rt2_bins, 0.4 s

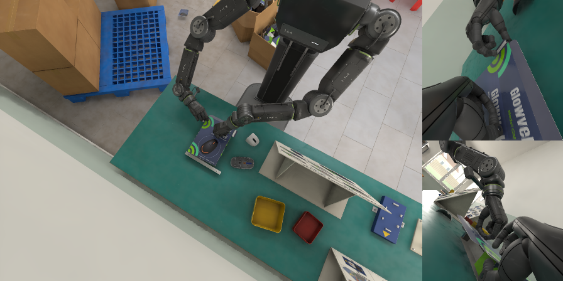R 532 -223 823, 27 66 -71, 27 65 71, 10, tips 15 23 90, 14 56 92, 5 36 62, -8 33 56, -18 33 50. L 568 -123 822, 31 14 -94, -44 90 -1, 0, tips 14 -32 89, 17 -41 89, 6 -37 55, -8 -35 49, -18 -35 45. Base. Camera 868 11 1776, -26 -16 -95, -51 86 -1

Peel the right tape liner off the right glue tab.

0 128 128 130 126 128 132 236 128 131 127 128 125 127 128 128 128 128 128 128 128 128 128 128 128 128 128 128 128 255 127 128 127 128 128 128 128 127 127 128 128 127 128 128 127 128 128 128
